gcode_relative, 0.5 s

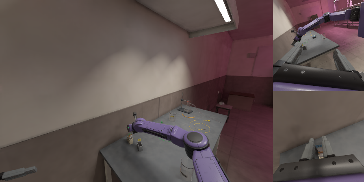R 744 -492 998, 81 -15 -57, -18 -98 0, 24. L 517 58 1124, -25 -97 -7, -86 26 -43, 94. Base. Camera 123 -59 1488, 76 -61 -23, -63 -78 0

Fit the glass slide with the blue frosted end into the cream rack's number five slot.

T1 G91 G1 X0.3 Y-0.1 Z-11.9 A0.0 B0.0 C0.0 S21.7
